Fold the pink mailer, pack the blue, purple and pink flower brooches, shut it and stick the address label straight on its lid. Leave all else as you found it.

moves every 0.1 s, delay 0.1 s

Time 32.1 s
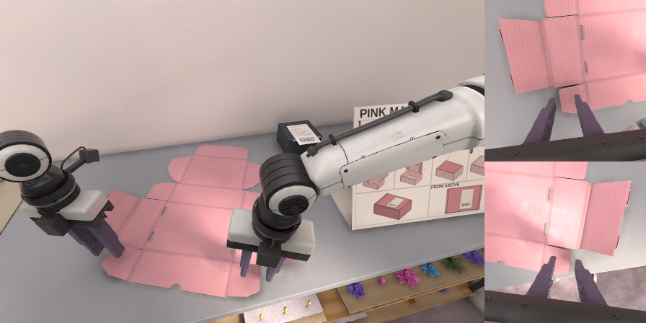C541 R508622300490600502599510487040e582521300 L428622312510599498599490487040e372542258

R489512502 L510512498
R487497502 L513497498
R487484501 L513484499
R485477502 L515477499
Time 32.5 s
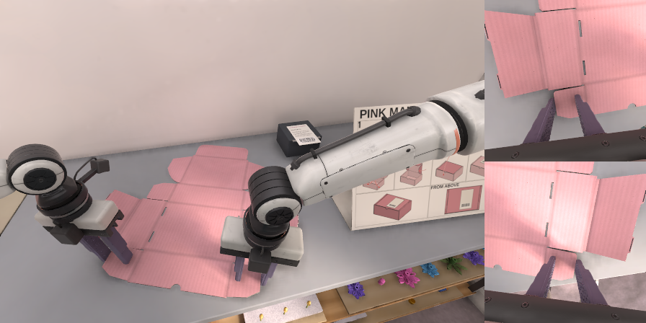C541 R505622301492600501599508487042e577522302 L431622311508600498599492487042e373542260

R480476503 L520478497
R476481503 L524483497
R476487503e484492500 L524487497
R476490503500500502500e484495501 L523489497500500498500
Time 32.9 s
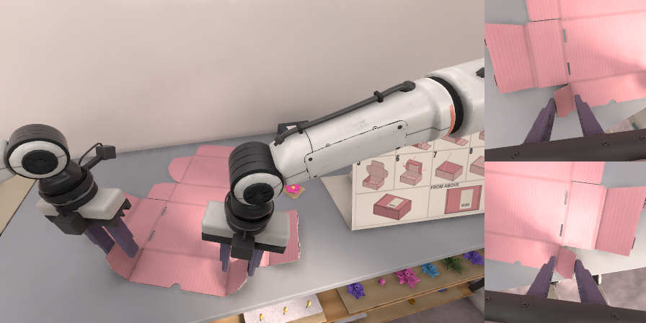C541 R495613302491600502599509487040e572518301 L441613310509600498599490487040e375540264

R474492504501500504500e486501502 L525492496500500496500
R474496504501500508500e495504502 L526497496499500492500
R476500504502500513500 L525500497498500487500
R478504503502500516500 L522504497497500484500
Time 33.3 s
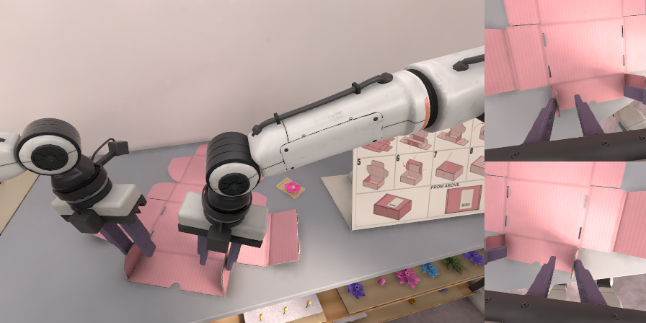C541 R485612303480598503597520487040e569520302 L451612308520598497597479487040e377541266

R481508502502500517500 L519508498498500484500
R485512503502500517500 L515512498498500483500
R488517502503500517500 L512516498498500482500
R492515501502500514500 L508515499498499486500
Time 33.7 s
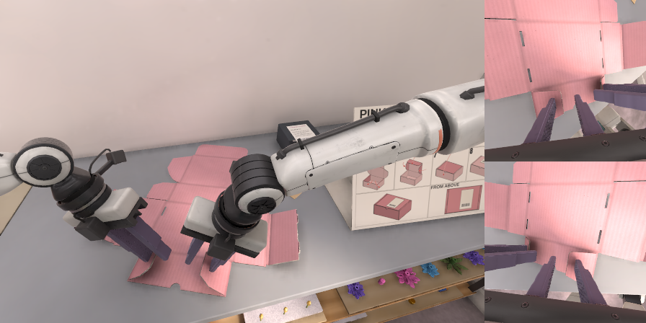C541 R478617305456590507589545488040e577529303 L458617307545589493588455488040e373547260

hold
R503496500499500496500 L498496500501500504500e501494503
R509486499498500485500 L491486501502501514500e505483512
R516482498498500479500 L483482502502500521500
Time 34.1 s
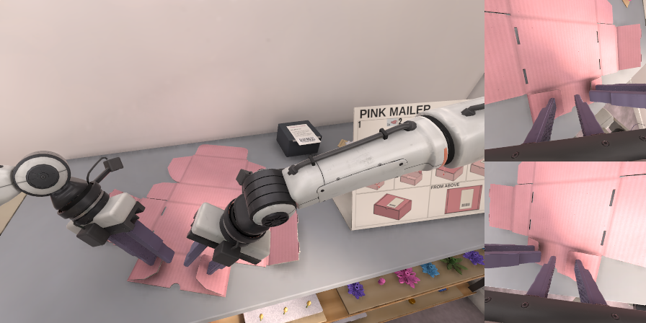C541 R480615304463593505592537488040e576527303 L456615308537593494592462487040e374545261

R522485496497500478500e475472498 L478485504503500522500
R523492496498500481500e478478497 L477492503504500519500
R520499496501500485500 L480499502506500515500
R518506494508501486500 L480507499511499512500
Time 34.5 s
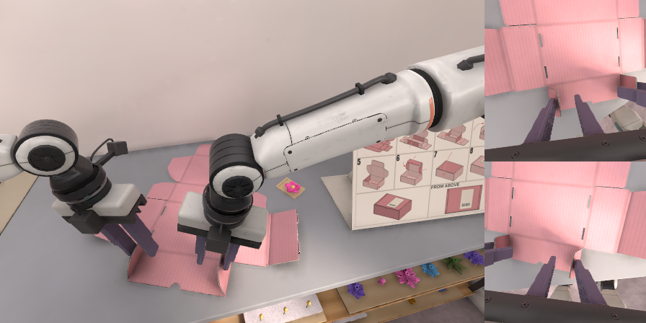C541 R488612303487599504598514487040e567517302 L447612309514599501598487486040e376539266

R518512490517502485500 L479513496520498510500
R514510491518501488500 L484511495520499506500
R506504496 L494504497510500502500
R502502500502500499500 L499501500
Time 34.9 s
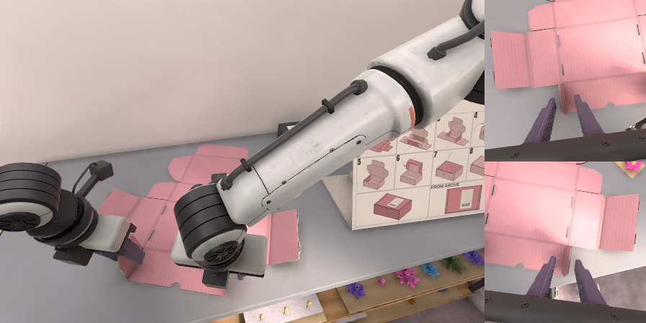C541 R494616300503597525599500487040e554510299 L441616307504597524599500487040e372541258

R501501501
hold
hold
R500500500500500500460 L500500501500500500460
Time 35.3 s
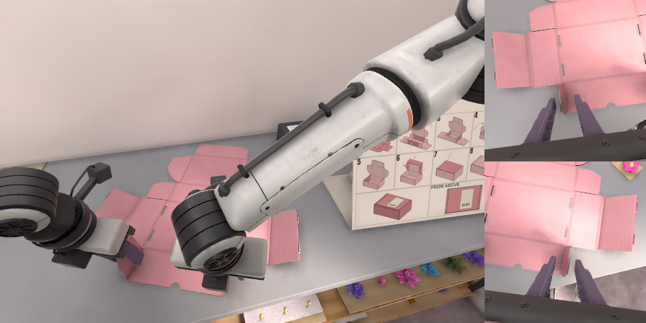C541 R494616300503597525599500487040e553510299 L441616307503597523599500486040e372541258

hold
L500500500
hold
hold
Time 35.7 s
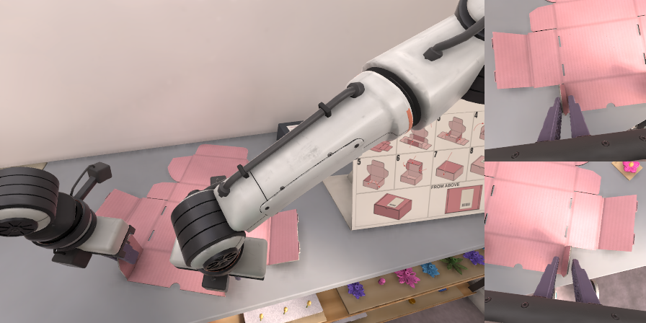C541 R494616300503597525599501487003e553510299 L441616307504597523599499486002e372541258

hold
hold
hold
R500500503491501500500 L499499505491500502504
R499499506483501501504 L499497509482500504500
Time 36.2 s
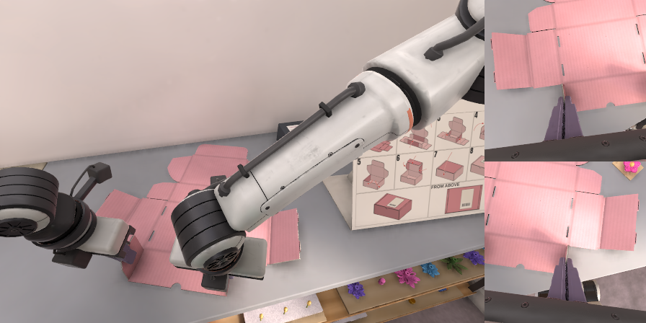C541 R494615301503598520599500486002e556511300 L441616308504598519599499486002e373540261

R500498509478500503500 L500497511478500505500
R501499509477500503500 L500497510477499504500
R501500510477500503500 L500499510477499504500
R502501510477500504500 L501500511478499504500
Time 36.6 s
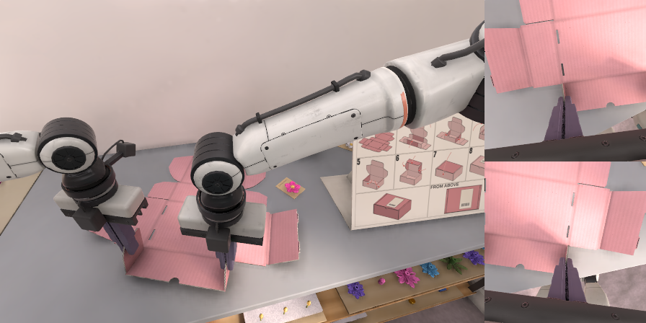C541 R493613304499600492599499485002e565522304 L442613312499599489599500485002e385539276

R502503510477500504500 L501501511478499504500e535503532
R502504511478500504500 L501504511480500503500e538504530
R502509512480500503500 L501508512483500503500
R502513512483500502500 L501513513487500503500
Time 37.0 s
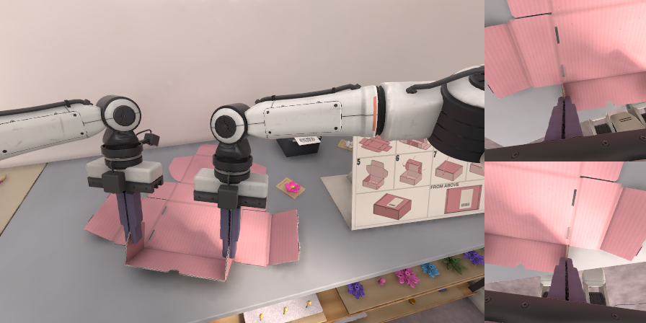C541 R494611308494591458599500486002e563535306 L442611316494589456599499486002e402540290

R502518515491500501500 L501518515493500502500
R503524517 L502523516
R502527517502500500504 L501526517502499500504
R502529517 L501527516
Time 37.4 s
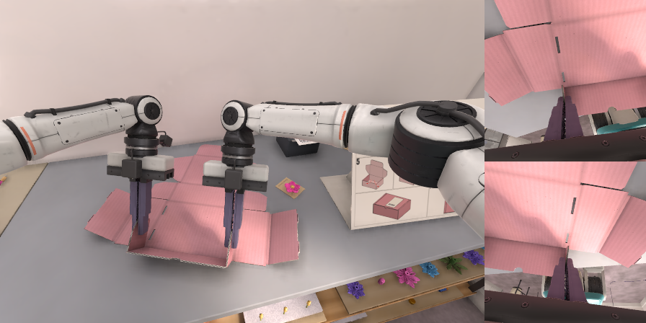C541 R495614314492583445599500486003e556543306 L443614322492583445599500485003e414545296

R502529516e491511498 L501528514
R502528513e492510498 L501527512
R501521508 L500522507
hold
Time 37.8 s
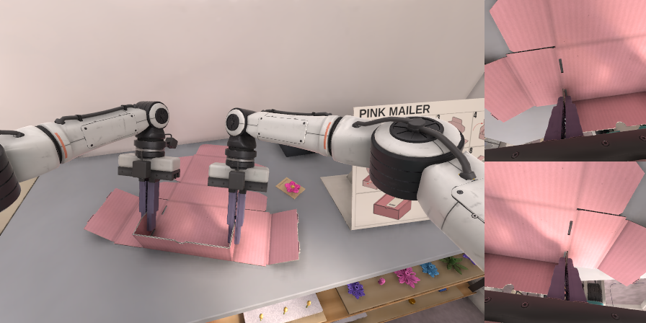C541 R496622320492583445599500486003e551547305 L444622328492584446599500486003e421548297

hold
hold
R500506500
hold
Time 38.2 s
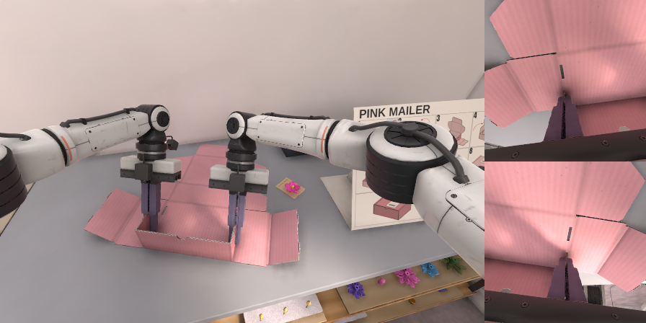C541 R496623320492584446599500486003e552547305 L444622328493584447599500486002e420548297

hold
R500505500501500500537 L499505498501500500537
R500504500 L499504498
R500502500 L499502499
R500500501503500499500 L498499502502500499500
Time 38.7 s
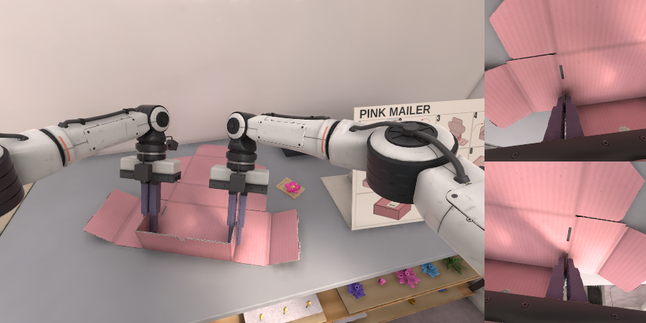C541 R496623320492584446599500486028e552547304 L444623327493584447599500486026e419548296

R504495510513501500500 L498494511512500496500
R509492519523502500500 L498492521522499493500
R512489524528502500500 L497491526527499492500
R513489527528501501500e536463495 L496491531527499491500
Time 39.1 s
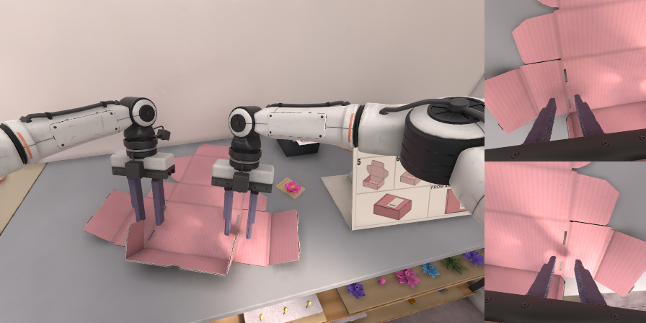C541 R499620327492596474599504484040e565535305 L443620335500596472599496486039e404543291

R519491533524501501500e529472494 L493492538523499492500
R526495539517501501500e523485495 L489495546517499494500e492497496
R529500542509500500500 L486500550509499497500e514500509
R530503541503500500500 L484503548503500499500
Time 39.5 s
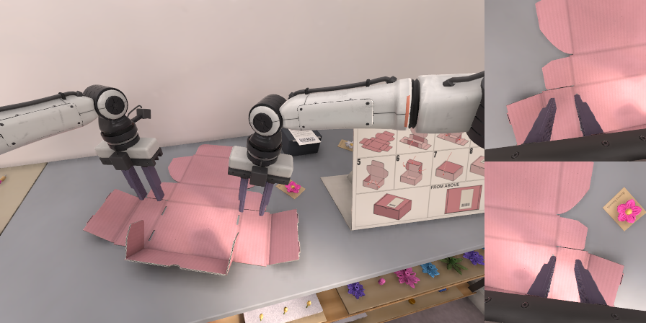C541 R510617344491600501598509485040e576528303 L438617355509600498599490486039e400541288

R521504527 L489504532
R509501510 L495502512
R500500500
hold
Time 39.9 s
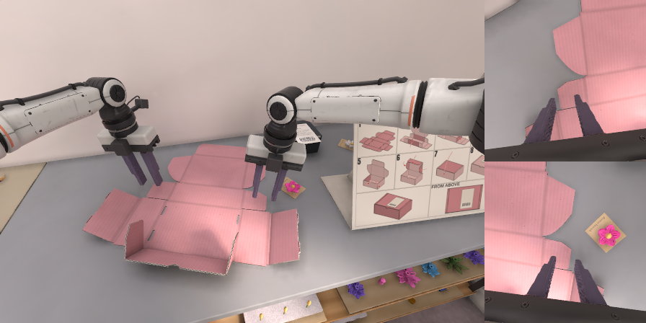C541 R515618350490600501598510485040e577530303 L435617363510599498598490485039e407543292

hold
hold
R499507500 L501508499
R498514501 L502515499
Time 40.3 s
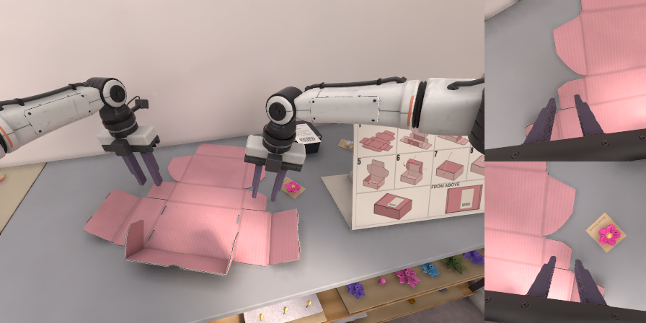C541 R515620351490600501598510485040e576531303 L435620363510600499598490485039e407543292

R497517502501499500500 L502518499500499500500
R498515501 L501516499
R499509500 L501510499
R499503501
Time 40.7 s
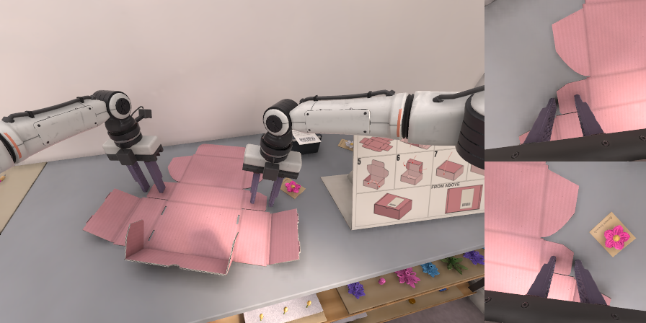C541 R514625351490600502599510486040e575534304 L436625362510600499599490486040e408546292

R494501501 L505501499
R490501501 L510501498
R492501500 L509501499500500500500
R495500500
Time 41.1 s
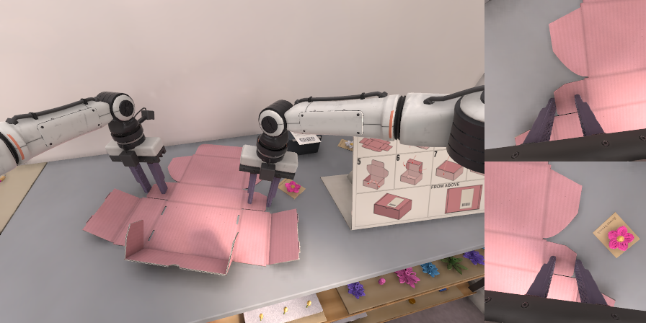C541 R512625351492600501599508486041e573535304 L437625362508600499599492487041e408546292

R495497500 L506497499
R495492500e499493500 L506492499
R493485501 L508486499
R490481501 L510481499
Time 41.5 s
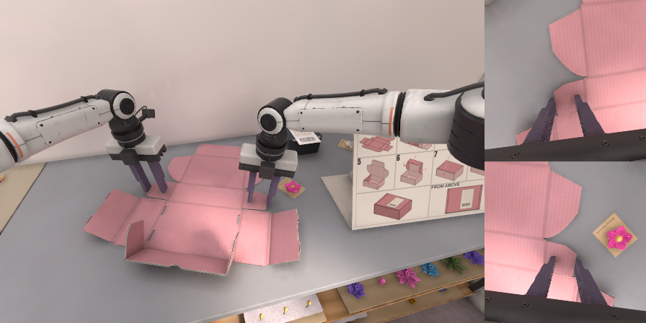C541 R512621351492600501599508486041e572532304 L438621362508600499599492487041e408545292

R486480501 L514480498
R486482501 L514483498
R498490499 L502491500
R512499497 L488500502e496497498
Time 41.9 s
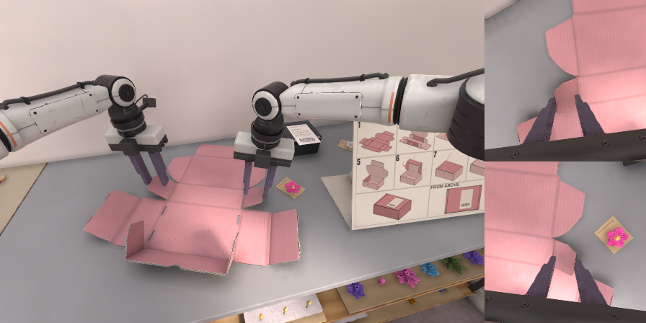C541 R510615351491600502599509486040e572529304 L440615362508600499599492486039e408542292

R517506498500500501500 L483506502
R511510499 L490509502
R504520500 L496520501
R500526501 L500527501
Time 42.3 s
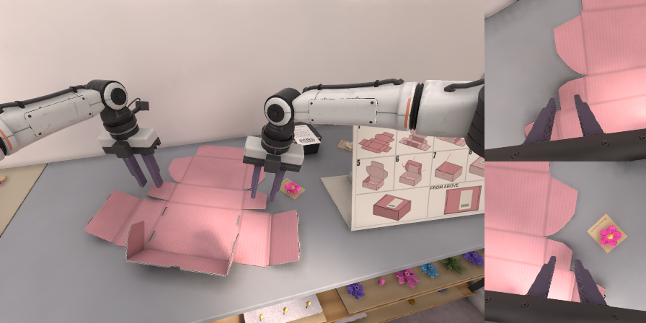C541 R515621351491600502599510486040e576532304 L435621362509600499599491486039e407544292

R493519501 L507519499
R488505502 L512504498
R487490501 L513490498
R487480502e491488500 L513480498
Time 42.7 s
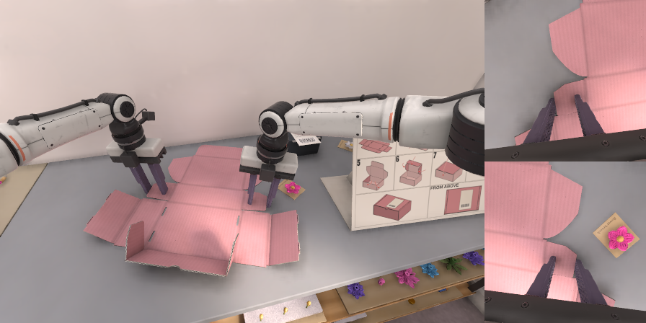C541 R512624351492600501599508486041e573535304 L438624362508600499599492487041e408546292

R481475502 L519477497
R476478502 L524480497e505487504
R473484502 L528486496e507491503
R476489503 L524489497e506495503
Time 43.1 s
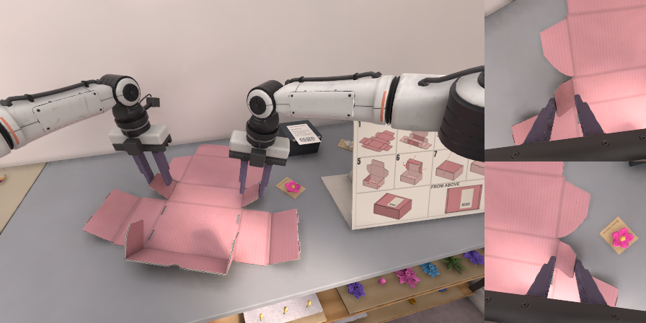C541 R503614352491600501599509486040e566530304 L447614360509600499599491486040e409541293

R475492504501500503500 L524491497500500497500e506497503
R474496503501500505500 L526495496499500495500e505499502
R475498504501500510500 L526499496498500490500
R477501504502500515500 L524501497498500485500
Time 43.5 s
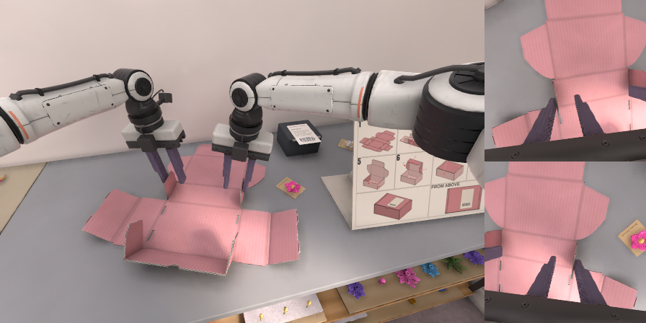C541 R492612354480598503597520486040e561531305 L458612359520598497597480486040e411540294

R480506503503500517500 L520505498498500483500
R482510502503500517500 L517510498498500483500
R486515502502500517500 L513515498498500483500
R490517502502500516500e522522497 L510517498497500484500
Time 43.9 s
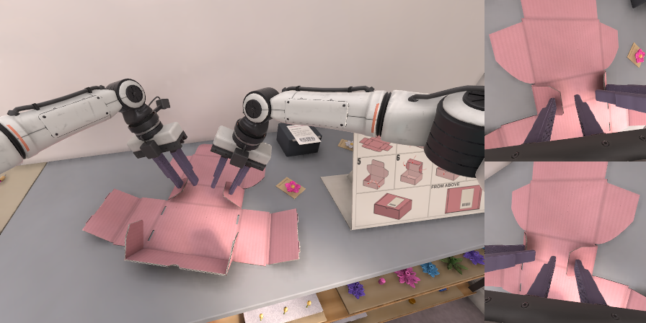C541 R485617355456590506589544487039e570539305 L465617358544590494589456487039e409548292

R495512501502500510500 L506512499498500490500
R499503500501500502500 L501503500500500498500
R506491499498500491500 L494491501502500509500
R513482498497500482500 L486482502503500519500
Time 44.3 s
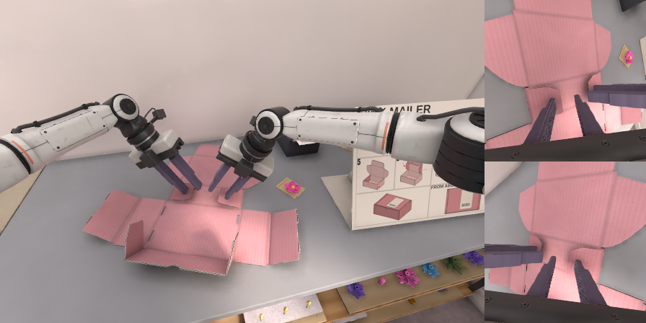C541 R485618355456590506589544487040e572540304 L465618358544590494589456487039e409550292

R520482498497500478500 L480482503503500522500
R523488497497500478500 L477488503503500521500
R522496498497500483500 L479496504501500517500
R519501501496500487500 L482502506500500514500
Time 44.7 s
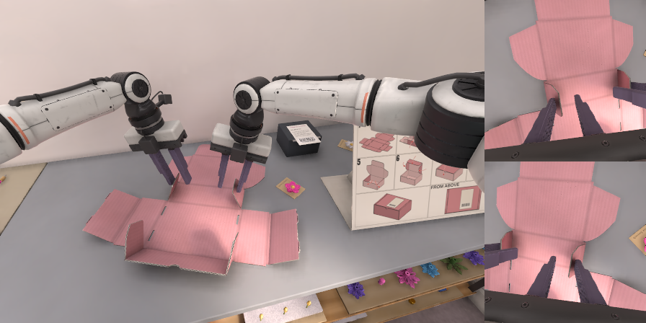C541 R494612354485599502598516486040e561532305 L456612360515599498598485486039e412541294

R520508506494500488500 L483509511498500513500
R519512508493499490500 L483511515496500512500
R512509506495500494500 L490508510496500507500
hold
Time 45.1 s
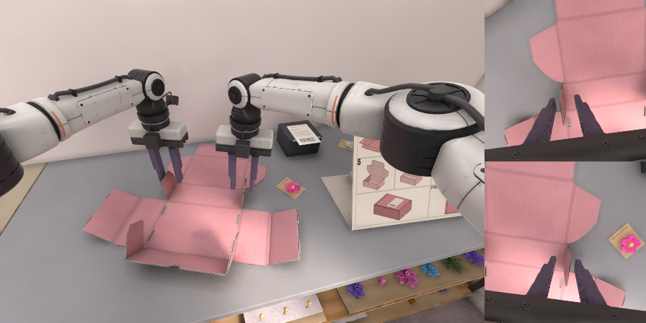C541 R502616356498600493599501486040e551536304 L449616364499600493599500487039e425542298

hold
R500500500
hold
L500500500
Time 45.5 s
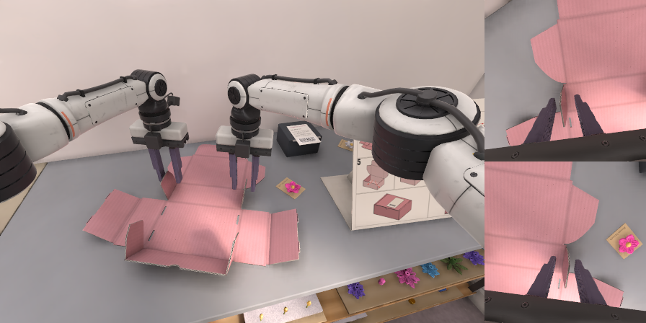C541 R502616357499600493599500486040e550536304 L449616364499600493599500487039e425542298

R500500500500500500461 L500500500501501500461
L500500500
L500500500500500500500
hold
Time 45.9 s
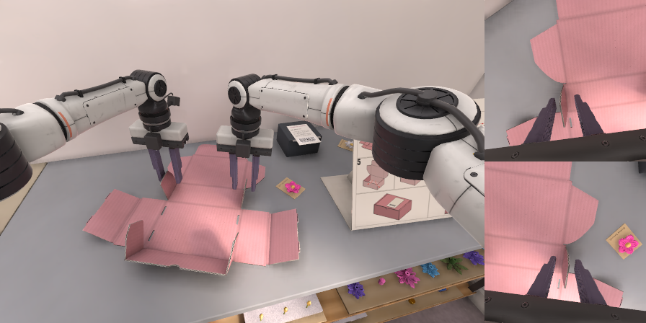C541 R502616357499600493599500486021e550536305 L449616364499600493599500486023e425542298

hold
hold
hold
hold
R500499499506500498504e510487500 L498499499506500500504
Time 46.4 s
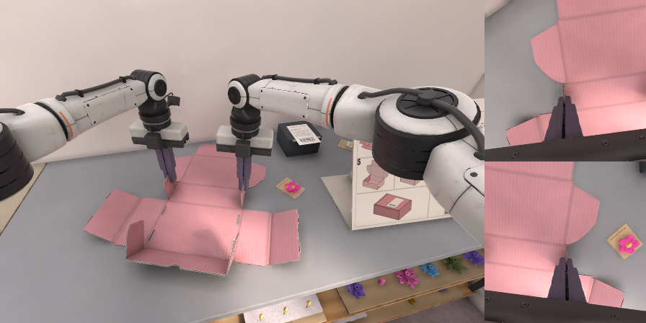C541 R502616357499600493599500486002e551536305 L450616364500600493599500486002e425542298

R499498497512499497500 L497498496512500499500e454490488
R499498496514499498500 L497498494514500498500
R499498495515499498500 L497498494516500498500
R499497493519500496500 L497498492520500498500
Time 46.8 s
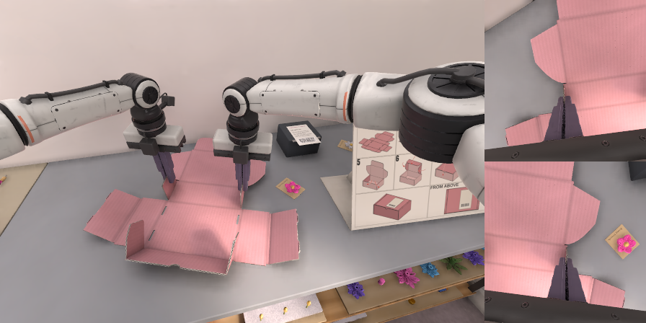C541 R501614355501599511599501486002e559526304 L449614363501599511599500486002e405538292

R499498490522500496500 L496498489522500497500
R499500488523500496500e494471492 L496500487523500497500
R499503487522500496500e484476492 L497504487522500497500
R500508485520500496500e479489495 L497509485520501497500
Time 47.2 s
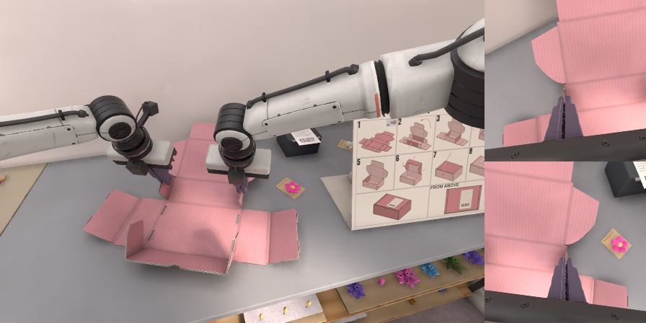C541 R500612352505589545599501486002e558514301 L448611359506589545599501486002e387539278

R499513483514500497500e484505500 L497514483514501498500
R498519480504500498500e492515504 L497520480
R498526477494500499500 L496527476493500501500
R497532474486500501504 L496534474485500502504
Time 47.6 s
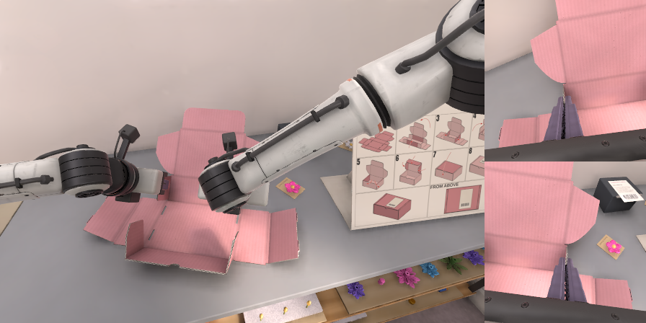C541 R499612346508577563599501487003e553515302 L447611354509577564599500486003e380543271

R498535475480500502500 L496538475480501503500e506497508
R499536478477501502500 L496539477477501503500
R499530484481501502500 L497534483481500503500
R500519492488501501500 L499522491488499502500
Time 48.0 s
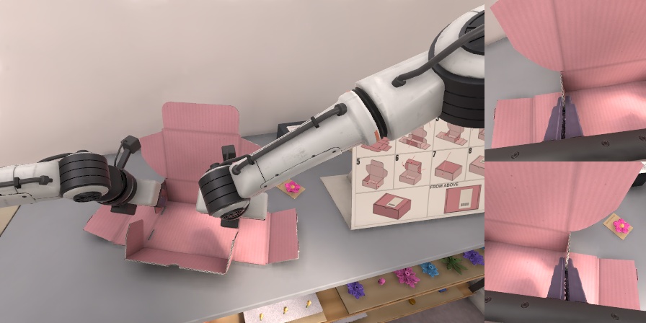C541 R498621337506589545599500487003e556519303 L446620345507589546599500485003e382541274

L499515495
hold
hold
hold
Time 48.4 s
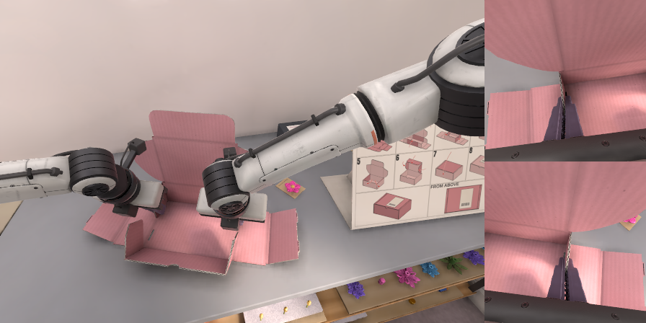C541 R498623335505591540599500487003e557520303 L446622343506591541599500486003e383541274

hold
L500507500497500501517
L500505500
L500503500498500500500
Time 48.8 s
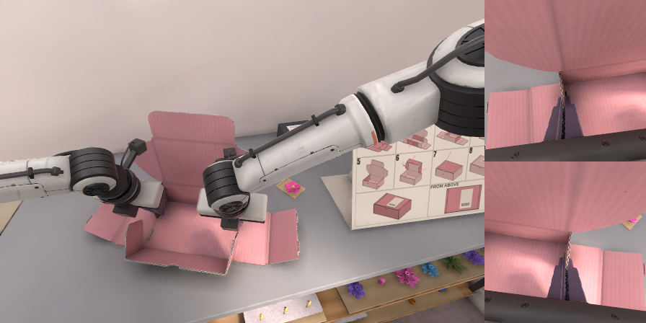C541 R498623335505592540599500487003e557520303 L446623343505591541599501486002e383541275

L499499499497500500500
L498491498489500502500
L498484496480500503500
L499478493476500504500
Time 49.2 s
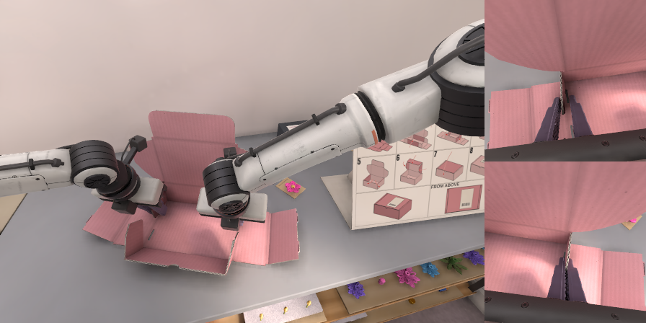C541 R498623335505592540599500487002e557520303 L445620342504595530599501486020e386538278

L498473490477500504500
L497466487484500502500e512483509
L497464486492500501500e501482499
L498476491497500500500e498489497
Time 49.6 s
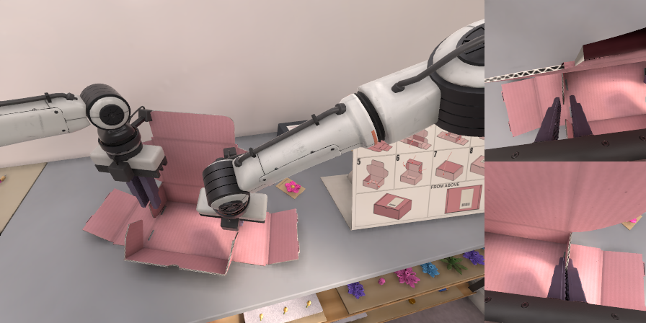C541 R498624335505592540599500487002e557521303 L444607337500600502599500486020e391531282

L499493497e500495499
Le500500500
hold
hold
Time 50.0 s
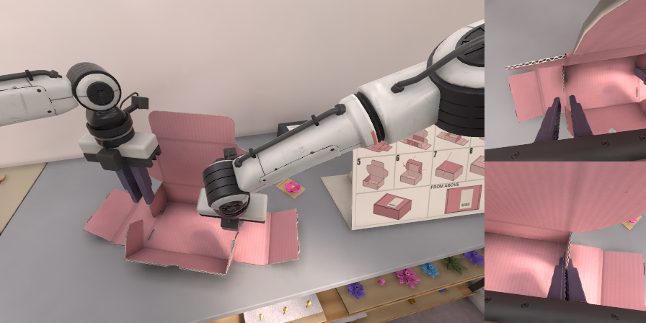C541 R498624335505592540599500487002e557521303 L444603335500600501599500486020e391530281

hold
hold
L500502501
L500502502
hold
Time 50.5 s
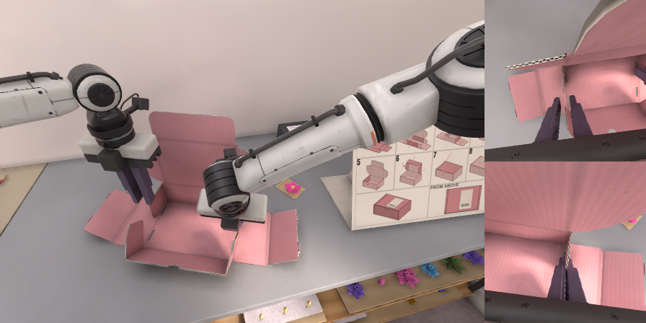C541 R498624335505592540599500487002e557521303 L444603335500600501599500486020e391530282

hold
hold
L498494488500500500480
L496487474
L494491466
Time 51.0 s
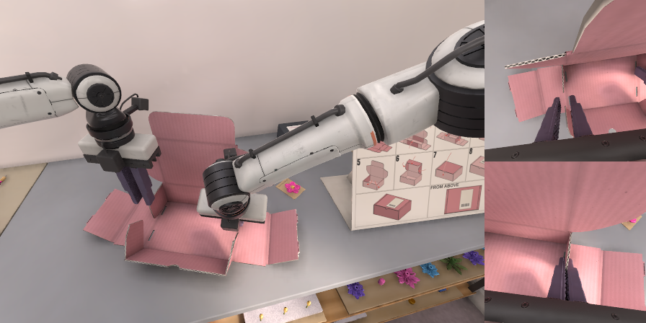C541 R498624335505592540599500487002e557521303 L443600330500600501599500486020e388529278

L494499465
L496502478e490497488
L499501493e499495497
Le501500501
